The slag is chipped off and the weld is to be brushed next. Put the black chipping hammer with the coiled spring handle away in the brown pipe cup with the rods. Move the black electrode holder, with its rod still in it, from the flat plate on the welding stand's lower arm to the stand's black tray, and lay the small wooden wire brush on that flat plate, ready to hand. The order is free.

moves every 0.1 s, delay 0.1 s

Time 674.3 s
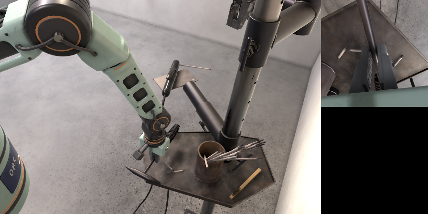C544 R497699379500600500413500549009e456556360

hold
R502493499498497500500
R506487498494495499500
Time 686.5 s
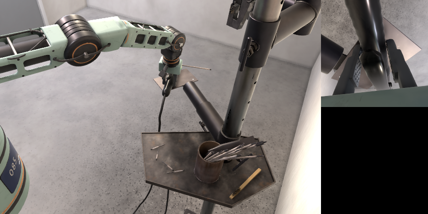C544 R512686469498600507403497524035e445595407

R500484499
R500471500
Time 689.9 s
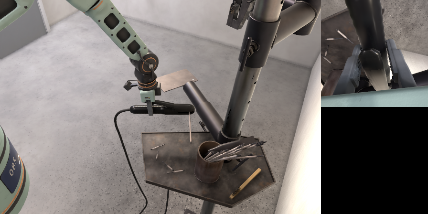C544 R495685423509600498509501600035e436548401

R516542466504521501500
R515542475503514500500
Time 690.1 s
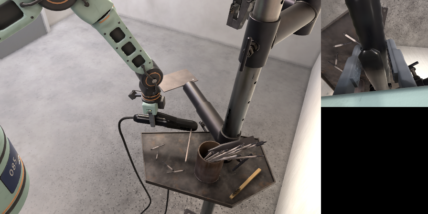C544 R498692415507600500524499597035e441553397

R511537485502508500500
R508530493
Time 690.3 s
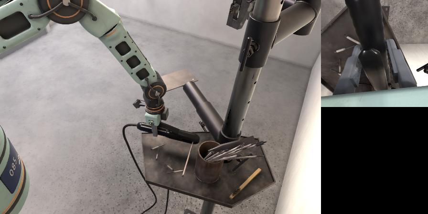C544 R500700411507600501532497595035e446559394

R504519497500501500500
R501510499
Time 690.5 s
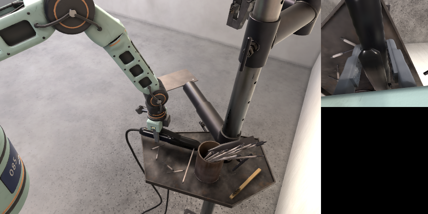C544 R502705410507600501534497594035e448564393

hold
hold
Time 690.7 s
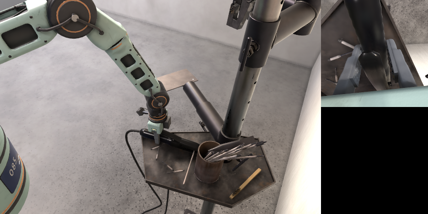C544 R502706410506600501534497594035e449567393

R499501500
hold
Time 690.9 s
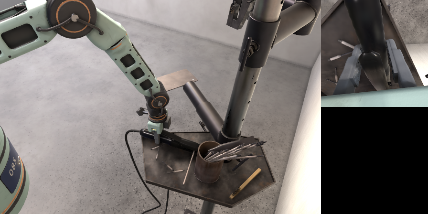C544 R502706410506600501534497594035e449567393

hold
R500498500500500500500
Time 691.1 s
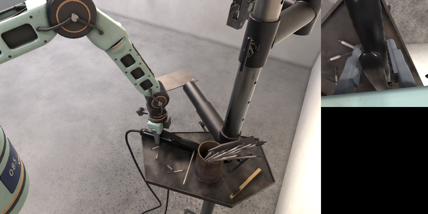C544 R502706410506600501534497594035e449567393

hold
hold
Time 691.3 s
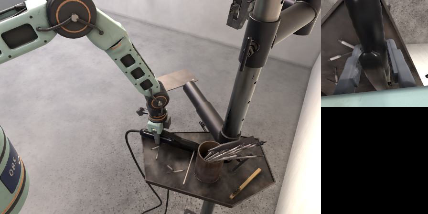C544 R502706410506600501534497594035e449567393

hold
hold
